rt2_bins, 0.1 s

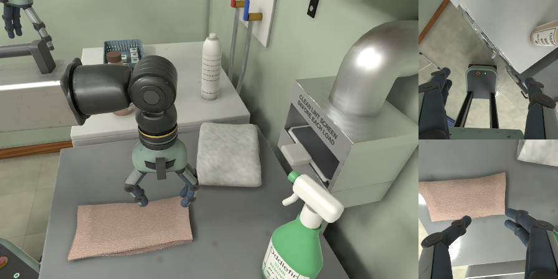R 377 -653 108, 0 0 -100, 64 -77 0, 59, tips 0 -39 146, 12 37 147, -12 37 147. L 554 -71 218, 0 0 -100, 0 -100 0, 126, tips 0 75 145, 12 -74 147, -12 -74 147. Camera 103 -891 563, 67 36 -65, 51 -86 5

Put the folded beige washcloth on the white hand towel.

0 131 127 122 129 129 128 134 128 128 128 128 128 128 128 128 128 128 128 128 128 128 128 0 128 128 128 128 128 128 128 128 128
